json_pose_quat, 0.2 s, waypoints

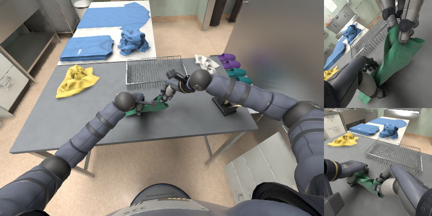R 525 -46 948, -17 51 -84, 98 14 -11, 0, tips 14 39 125, 20 53 126, 4 50 125, -13 47 122, -27 49 109. L 546 61 857, 2 -1 -100, -99 17 -2, 75, tips 15 -2 124, 21 -92 125, 4 -91 125, -13 -93 122, -28 -92 108. Base. Head -6 54. Camera 123 -7 1438, 58 -6 -81, -10 -99 0
{"right": {"position": [0.525, -0.046, 0.948], "rotation": [0.242, -0.639, -0.716, -0.141], "gripper": 0.000, "thumb": [0.014, 0.039, 0.125], "index": [0.020, 0.053, 0.126], "middle": [0.004, 0.050, 0.125], "ring": [-0.013, 0.047, 0.122], "little": [-0.027, 0.049, 0.109]}, "left": {"position": [0.546, 0.061, 0.857], "rotation": [0.006, -0.645, 0.764, -0.009], "gripper": 0.075, "thumb": [0.015, -0.002, 0.124], "index": [0.021, -0.092, 0.125], "middle": [0.004, -0.091, 0.125], "ring": [-0.013, -0.093, 0.122], "little": [-0.028, -0.092, 0.108]}, "base": [0.000, 0.000, 0.000], "head": [-0.102, 0.948]}

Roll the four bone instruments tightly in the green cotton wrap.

{"right": {"thumb": [0.018, 0.066, 0.113], "index": [0.019, 0.037, 0.120], "middle": [0.005, 0.044, 0.122]}, "left": {"position": [0.545, 0.061, 0.857], "rotation": [0.005, -0.645, 0.764, -0.009], "thumb": [0.015, -0.001, 0.124], "little": [-0.028, -0.094, 0.108]}, "head": [-0.105, 0.947]}
